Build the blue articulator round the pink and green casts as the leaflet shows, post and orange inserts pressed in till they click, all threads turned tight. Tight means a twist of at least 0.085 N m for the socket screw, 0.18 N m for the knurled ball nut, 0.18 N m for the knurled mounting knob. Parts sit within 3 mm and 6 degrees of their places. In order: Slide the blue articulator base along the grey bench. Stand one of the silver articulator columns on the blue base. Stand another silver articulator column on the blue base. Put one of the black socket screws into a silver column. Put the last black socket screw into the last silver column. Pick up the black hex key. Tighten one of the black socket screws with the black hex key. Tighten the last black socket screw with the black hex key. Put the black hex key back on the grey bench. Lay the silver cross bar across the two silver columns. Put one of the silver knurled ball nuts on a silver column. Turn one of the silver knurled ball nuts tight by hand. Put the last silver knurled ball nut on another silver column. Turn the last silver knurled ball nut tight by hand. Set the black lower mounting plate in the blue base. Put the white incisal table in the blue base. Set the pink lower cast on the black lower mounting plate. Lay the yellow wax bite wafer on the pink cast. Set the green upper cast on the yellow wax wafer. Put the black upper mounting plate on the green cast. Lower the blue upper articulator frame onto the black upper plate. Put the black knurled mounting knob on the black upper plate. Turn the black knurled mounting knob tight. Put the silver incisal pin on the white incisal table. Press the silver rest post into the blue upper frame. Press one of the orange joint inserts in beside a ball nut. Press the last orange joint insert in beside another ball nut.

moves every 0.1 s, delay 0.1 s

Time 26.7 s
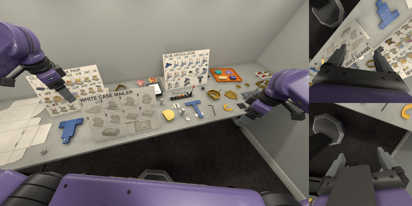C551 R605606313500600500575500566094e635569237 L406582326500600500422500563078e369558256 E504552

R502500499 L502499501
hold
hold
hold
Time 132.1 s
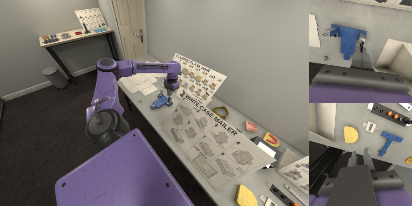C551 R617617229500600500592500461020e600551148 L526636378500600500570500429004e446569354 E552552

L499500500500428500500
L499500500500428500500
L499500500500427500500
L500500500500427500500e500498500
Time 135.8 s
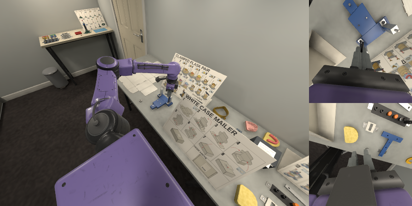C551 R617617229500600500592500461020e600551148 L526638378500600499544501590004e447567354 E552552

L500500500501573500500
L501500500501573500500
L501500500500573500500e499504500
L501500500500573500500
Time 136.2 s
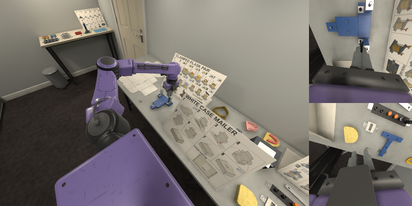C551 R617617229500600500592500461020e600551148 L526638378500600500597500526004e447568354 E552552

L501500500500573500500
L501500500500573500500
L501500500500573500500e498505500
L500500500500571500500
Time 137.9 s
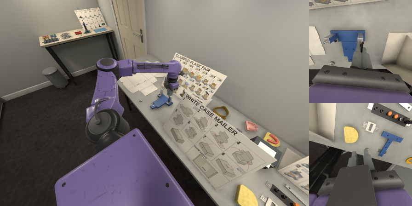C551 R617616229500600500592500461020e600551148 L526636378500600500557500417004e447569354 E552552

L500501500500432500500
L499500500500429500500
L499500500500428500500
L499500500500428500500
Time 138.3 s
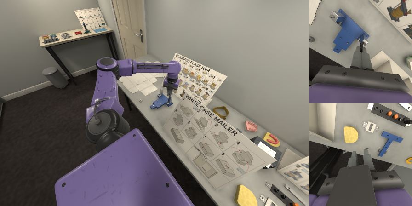C551 R617617229500600500592500461020e600551148 L526636378500600500596500473004e447569354 E552552

L499500500500427501500e500498500
L499500500500427501500
L499500500500427500500
L499500500500428500500
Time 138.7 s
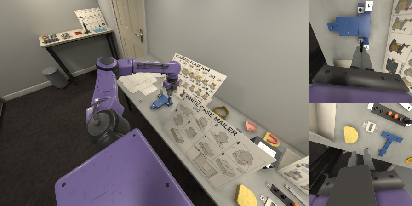C551 R617617229500600500592500461020e600551148 L526636378500600500577500563004e447567354 E552552

L499500499500428500500
L500500499500428500500e500498500
L500500499500427500500
L500501499500427500500
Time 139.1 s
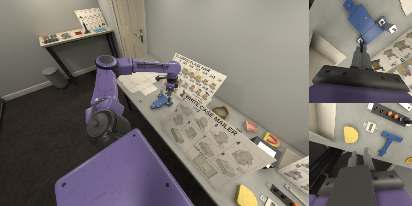C551 R617617229500600500592500461020e600551148 L526636378500600500504500600004e447566354 E552552

L500500500500427500500
L500500499500428500500
L500500499500428499500e501498500
L500500499500430499500
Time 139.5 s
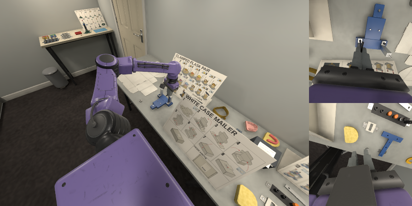C551 R617617229500600500592500461020e600551148 L526637378500600500436499577004e447565354 E552552

L500500499500440500500
L500500500500453500500
L501500500500472500500
hold
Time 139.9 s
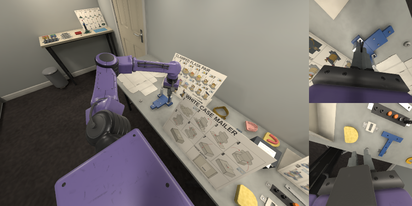C551 R617617229500600500592500461020e600551148 L526637377500600500401500516004e448563354 E552552

hold
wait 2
L499501500
L499503500
L499504500
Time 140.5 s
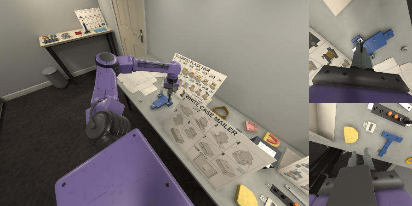C551 R617617229500600500592500461020e600551148 L526637377500600500401500513004e448563354 E552552

L499504500500502500500
L499503500500511500500
L499502500500524500500
L499501500500542500500e498504500
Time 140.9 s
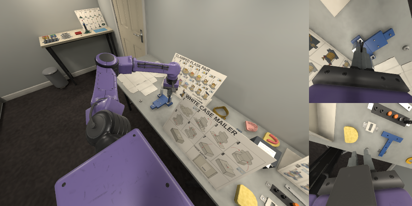C551 R617617229500600500592500461020e600551148 L526638378500600500402500520004e447563354 E552552

L499500500500558501500
L499500500500568501500
L499501501500572501500e501507501
L499500501500573501500
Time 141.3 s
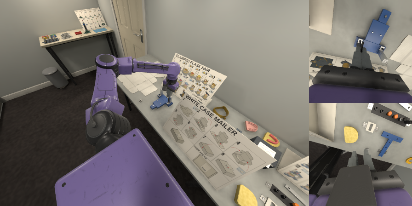C551 R617617229500600500592500461020e600551148 L526638378500600500443500582004e447565354 E552552

L499500501500573501500
L499500501500573500500
L500500501500573501500
L500500500500573501500
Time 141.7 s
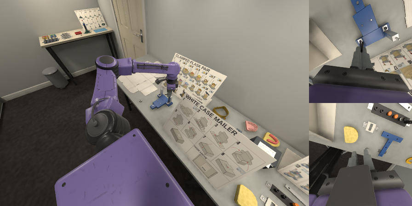C551 R617617229500600500592500461020e600551148 L526638378501600500524500597004e447566354 E552552

L500500500501573501500e502504501
L500500500500573500500
L500500500500573500500
L500500500500573500500
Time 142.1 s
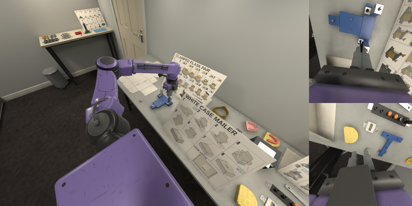C551 R617617229500600500592500461020e600551148 L526638378500600500589500546004e447568354 E552552

L500500500501573500500e501506501
L500500500501573500500
L500500500500573500500
L500500500500573500500
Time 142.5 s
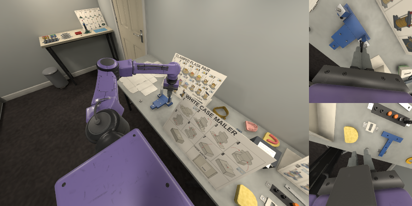C551 R617617229500600500592500461020e600551148 L526638378500600500593500463004e447569354 E552552

L500500499500571500500
L500500499500561500500
L500500499500547500500
L500500499500528500500e501504501
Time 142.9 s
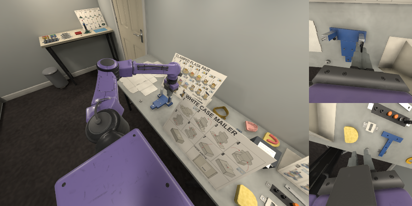C551 R617617229500600500592500461020e600551148 L526638378500600500544500410004e447569354 E552552

hold
hold
hold
hold
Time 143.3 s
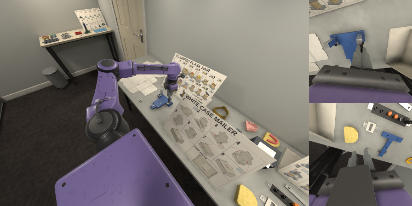C551 R617617229500600500592500461020e600551148 L526638378500600500534500406004e447570354 E552552

L500496500500498500500
L500492500500495500500
L500492500500486500500
L499494500500475500500
L499499500499457500500
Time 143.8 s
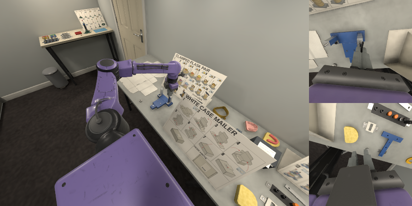C551 R617617229500600500592500461020e600551148 L526636378500600500546500411004e446570354 E552552

L500500501500442500500
L500501501500432500500
L500500500500429500500e500498500
L499500500500428500500
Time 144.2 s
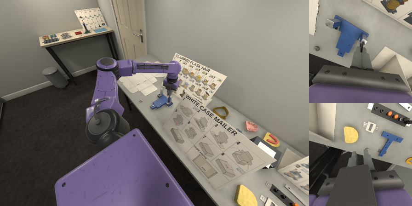C551 R617617229500600500592500461020e600551148 L526636378500600500593500463004e447568354 E552552

L499500500500428500500
L499500500500427500500
L499500500500427500500e500498500
L499500499499427500500
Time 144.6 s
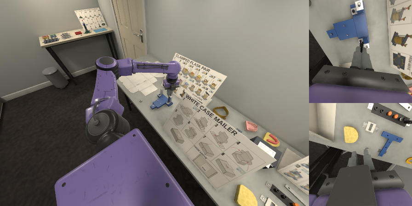C551 R617617229500600500592500461020e600551148 L526636378500600500589500545004e447567354 E552552

L499500499499428500500
L499500499499428500500
L500499500500428500500
L500500499500427500500e500499500
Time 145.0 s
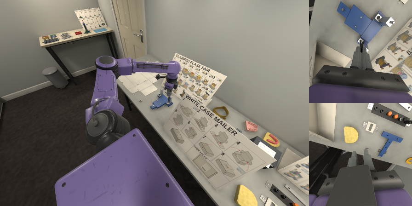C551 R617617229500600500592500461020e600551148 L526636378500600500525500597004e447566354 E552552

L500500499500427500500
L500500499500427500500
L500500500500428500500
L500500499500428500500
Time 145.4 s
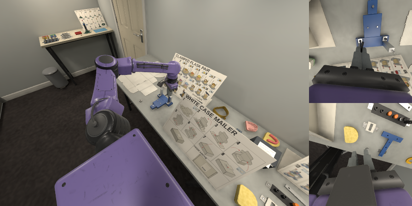C551 R617617229500600500592500461020e600551148 L526636378500600500453500588004e447566353 E552552

L500500499500430500500
L500500499500440500500e501498500
L501500500500453500500
L501500500500472500500
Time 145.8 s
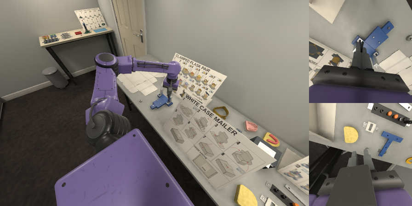C551 R617617229500600500592500461020e600551148 L526636377500600500403500525004e447564354 E552552

hold
hold
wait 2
L500502500
L500504500
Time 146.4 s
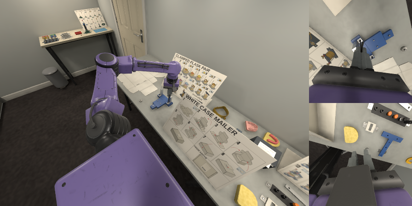C551 R617617229500600500592500461020e600551148 L526636377500600500401500513004e448563354 E552552

L500505500
L500504500500502500500
L500503500500511500500
L499502500500524500500
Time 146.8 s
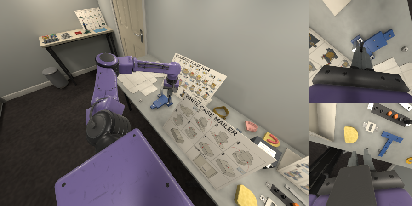C551 R617617229500600500592500461020e600551148 L526638377500600500401500515004e448564354 E552552

L499501500500542500500
L499501500500558500500
L499501501500568500500e498505500
L499501501500572501500
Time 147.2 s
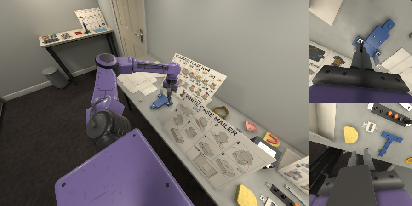C551 R617617229500600500592500461020e600551148 L526638377500600500420500560004e447564354 E552552

L500501501500573501500
L500501501500573501500e501506501
L500500501500573500500
L500500501500573500500
